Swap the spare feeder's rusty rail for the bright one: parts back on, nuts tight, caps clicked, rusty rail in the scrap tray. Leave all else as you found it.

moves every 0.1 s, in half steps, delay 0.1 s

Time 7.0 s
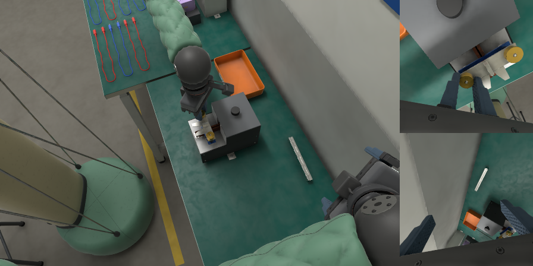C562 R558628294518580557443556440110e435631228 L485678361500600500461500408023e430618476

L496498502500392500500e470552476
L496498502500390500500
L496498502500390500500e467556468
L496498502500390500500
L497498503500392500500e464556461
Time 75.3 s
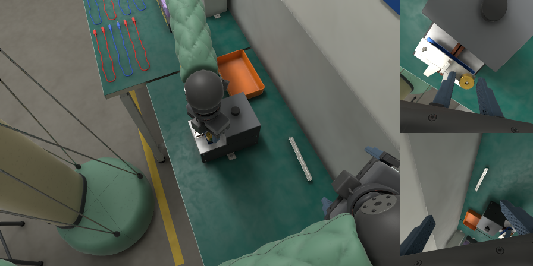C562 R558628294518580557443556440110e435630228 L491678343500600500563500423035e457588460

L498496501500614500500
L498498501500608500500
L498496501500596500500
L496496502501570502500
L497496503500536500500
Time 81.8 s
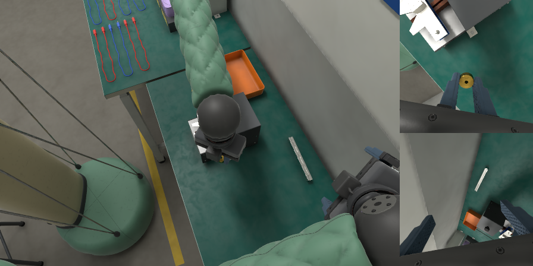C562 R558628294518580557443556440110e435630228 L499673322500600500585500448023e463593441

L506566482500590500500
L505580485497576499500
L501592491499550498500
L498596496500528500500
L496584502500510500500
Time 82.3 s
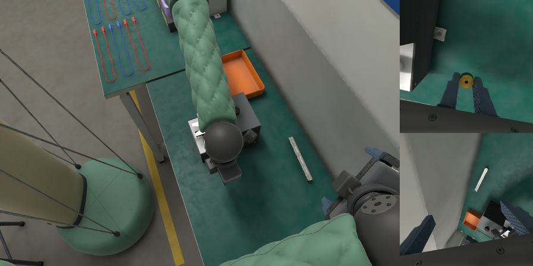C562 R558628294518580557443556440110e435630228 L501694318500600500536500407023e464595432

L497564503
L498540501
L498522501
L498506501
L496500502
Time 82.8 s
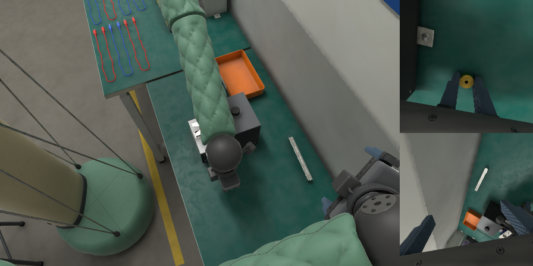C562 R558628294518580557443556440110e435630228 L501707318500600500534500406023e461602428

hold
hold
L498496501
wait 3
L497496503500500500512
hold
hold
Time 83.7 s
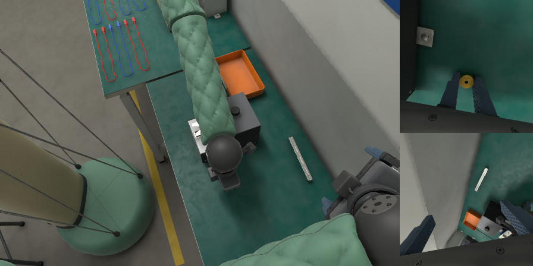C562 R558628294518580557443556440110e435630228 L501707318500600500534500406023e461602428

L498498501
hold
L496488502
L496472502
L497450503
L498430505
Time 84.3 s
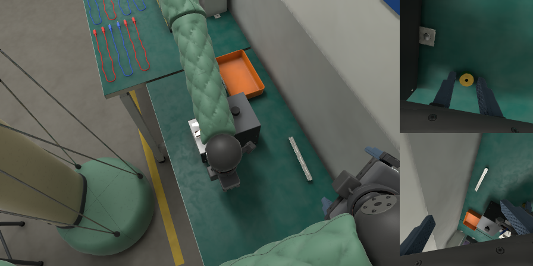C562 R558628294518580557443556440110e435630228 L500705318500600500534500406035e462601429

L494408516
L488396527
L483390546
L475400563
L467418581
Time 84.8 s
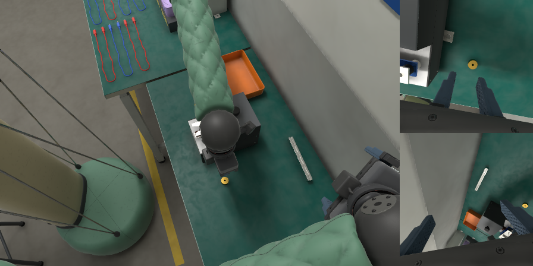C562 R558628294518580557443556440110e435630228 L499682323500600500534500406035e464589439

L465438595
L462464601
L462486601
L467514577
L481534547
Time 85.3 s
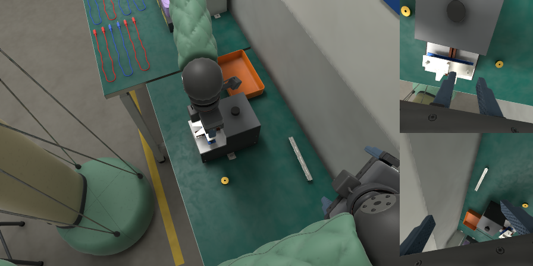C562 R558628294518580557443556440110e435630228 L490669346500600500534500406035e458580464

L491544519
L496540506
L498524501
hold
hold
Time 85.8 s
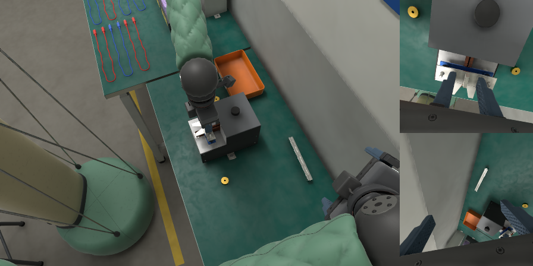C562 R558628293518580557443556440110e435630228 L488678352500600500534500406035e455584468

hold
L497498503499500498465
hold
hold
hold
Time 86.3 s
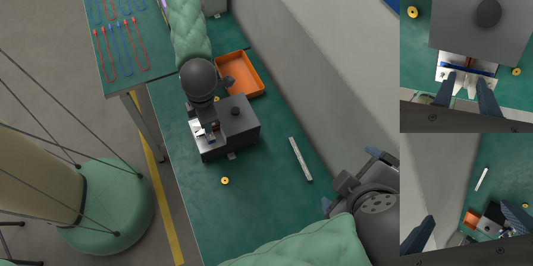C562 R558628294518580557443556440110e435630228 L488678352500600500534500406034e455584468

hold
hold
hold
L496486502
L496472502
L497456503
